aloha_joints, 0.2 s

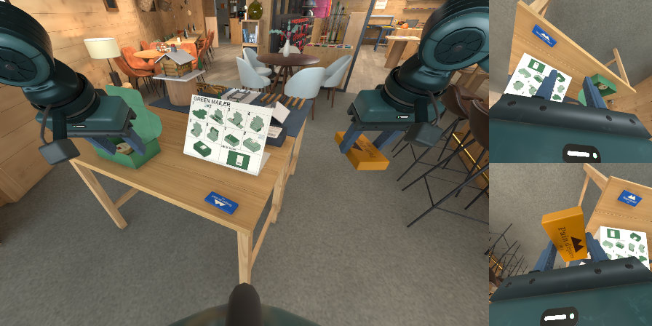R joints 119 59 -96 118 95 -90 59, 436 -238 374, 34 -1 -94, 0 100 -1, 54. L joints 116 62 -91 124 90 -90 62, 429 239 373, 43 0 -90, 0 100 0, 50. Torso joints 450. Base. Head 0 39. Camera 115 -1 589, 78 0 -63, 0 -100 0
[2.027, 1.089, -1.591, 2.170, 1.568, -1.563, 1.081, 0.46, 2.085, 1.023, -1.670, 2.064, 1.666, -1.579, 1.033, 0.49, 0.450, 0.000, 0.000, 0.000, -0.001, 0.680]

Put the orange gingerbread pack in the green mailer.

[2.027, 1.089, -1.591, 2.170, 1.568, -1.563, 1.081, 0.46, 2.085, 1.023, -1.670, 2.063, 1.667, -1.580, 1.033, 0.42, 0.450, 0.008, 0.023, -0.014, -0.002, 0.680]
